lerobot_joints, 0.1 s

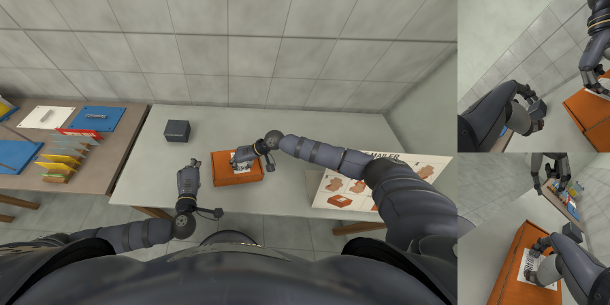R joints 49 35 -81 89 84 -45 -47, 455 -61 101, 0 0 -100, 3 100 0, 32, tips 15 23 125, 23 70 125, 6 71 125, -10 41 66, -22 39 59. L joints 9 41 -77 123 -61 -79 93, 395 123 185, 66 3 -75, -75 -2 -66, 40, tips 15 -19 125, 24 -74 126, 6 -74 126, -10 -40 66, -22 -39 59. Torso joints 849. Base. Head 0 58. Camera 118 0 766, 53 0 -85, 0 -100 0
{"right_j1.pos": 49.4, "right_j2.pos": 35.4, "right_j3.pos": -81.1, "right_j4.pos": 88.9, "right_j5.pos": 83.9, "right_j6.pos": -45.4, "right_j7.pos": -46.8, "right_grip.pos": 33, "right_thumb_x.pos": 15.0, "right_thumb_y.pos": 23.3, "right_thumb_z.pos": 124.5, "right_index_x.pos": 23.3, "right_index_y.pos": 70.0, "right_index_z.pos": 125.2, "right_middle_x.pos": 6.0, "right_middle_y.pos": 70.8, "right_middle_z.pos": 125.5, "right_ring_x.pos": -9.8, "right_ring_y.pos": 40.6, "right_ring_z.pos": 66.3, "right_little_x.pos": -21.6, "right_little_y.pos": 39.3, "right_little_z.pos": 59.4, "left_j1.pos": 9.3, "left_j2.pos": 41.3, "left_j3.pos": -76.7, "left_j4.pos": 122.7, "left_j5.pos": -61.5, "left_j6.pos": -78.9, "left_j7.pos": 93.1, "left_grip.pos": 41, "left_thumb_x.pos": 14.9, "left_thumb_y.pos": -19.4, "left_thumb_z.pos": 124.5, "left_index_x.pos": 24.0, "left_index_y.pos": -74.2, "left_index_z.pos": 125.7, "left_middle_x.pos": 6.4, "left_middle_y.pos": -73.9, "left_middle_z.pos": 125.7, "left_ring_x.pos": -9.9, "left_ring_y.pos": -40.1, "left_ring_z.pos": 65.7, "left_little_x.pos": -21.6, "left_little_y.pos": -39.3, "left_little_z.pos": 59.2, "t1.pos": 848.8, "forward.pos": 0.0, "left.pos": 0.0, "turn_left.pos": 0.0, "pan.pos": -0.1, "tilt.pos": 57.9}

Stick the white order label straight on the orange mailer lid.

{"right_j1.pos": 48.3, "right_j2.pos": 34.8, "right_j3.pos": -81.3, "right_j4.pos": 87.6, "right_j5.pos": 83.9, "right_j6.pos": -44.5, "right_j7.pos": -47.9, "right_grip.pos": 33, "right_thumb_x.pos": 14.9, "right_thumb_y.pos": 23.2, "right_thumb_z.pos": 125.0, "right_index_x.pos": 23.4, "right_index_y.pos": 70.2, "right_index_z.pos": 125.3, "right_middle_x.pos": 6.0, "right_middle_y.pos": 71.0, "right_middle_z.pos": 125.5, "right_ring_x.pos": -9.8, "right_ring_y.pos": 40.6, "right_ring_z.pos": 66.5, "right_little_x.pos": -21.3, "right_little_y.pos": 39.3, "right_little_z.pos": 59.0, "left_j1.pos": 9.4, "left_j2.pos": 41.2, "left_j3.pos": -76.6, "left_j4.pos": 122.4, "left_j5.pos": -61.4, "left_j6.pos": -78.9, "left_j7.pos": 93.2, "left_grip.pos": 41, "left_thumb_x.pos": 15.0, "left_thumb_y.pos": -19.7, "left_thumb_z.pos": 124.5, "left_index_x.pos": 23.2, "left_index_y.pos": -74.5, "left_index_z.pos": 125.7, "left_middle_x.pos": 6.4, "left_middle_y.pos": -74.0, "left_middle_z.pos": 125.7, "left_ring_x.pos": -9.9, "left_ring_y.pos": -40.0, "left_ring_z.pos": 65.8, "left_little_x.pos": -21.3, "left_little_y.pos": -39.3, "left_little_z.pos": 58.9, "t1.pos": 848.9, "forward.pos": 0.0, "left.pos": 0.0, "turn_left.pos": 0.0, "pan.pos": -0.1, "tilt.pos": 57.9}
